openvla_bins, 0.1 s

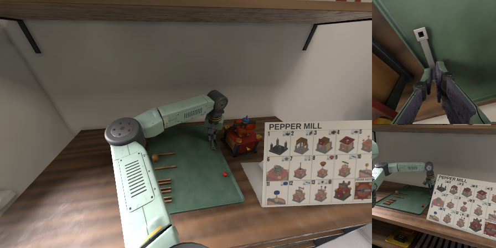R 148 68 695, 9 67 74, -94 -20 29, 7. Base. Camera 495, 0 -82 -57

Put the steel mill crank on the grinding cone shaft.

126 123 124 128 100 109 0 128 128 128
